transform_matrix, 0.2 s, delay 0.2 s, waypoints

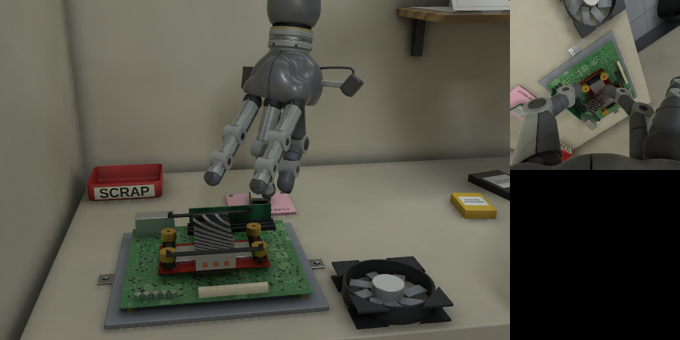R 542 110 137, -3 23 -97, -10 97 23, 38, tips 0 -36 176, 30 125 157, 0 25 178, -30 125 157. Base. Camera 202 707 398, 50 -80 -34, -85 -53 0
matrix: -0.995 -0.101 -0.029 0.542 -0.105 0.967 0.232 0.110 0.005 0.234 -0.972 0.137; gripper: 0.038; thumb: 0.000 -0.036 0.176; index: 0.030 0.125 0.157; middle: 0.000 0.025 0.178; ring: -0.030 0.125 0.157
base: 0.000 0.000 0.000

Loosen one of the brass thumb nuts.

matrix: -1.000 0.026 0.003 0.579 0.026 0.957 0.288 0.112 0.004 0.288 -0.958 0.133; gripper: 0.015; thumb: 0.000 -0.029 0.175; index: 0.030 0.124 0.157; middle: 0.000 0.021 0.177; ring: -0.030 0.124 0.157
